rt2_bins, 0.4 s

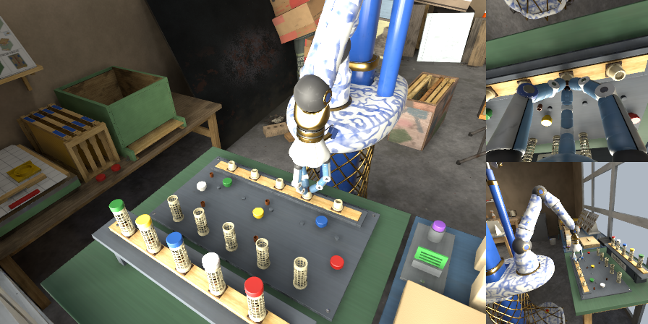R 412 104 45, 0 0 -100, 67 74 -1, 7, tips 0 -11 146, 10 6 146, -10 6 146. Base. Camera 946 337 566, -62 -50 -60, -57 82 -9

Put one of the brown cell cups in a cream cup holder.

0 128 128 129 128 128 128 236 128 122 130 134 132 131 122 132 131 128 128 128
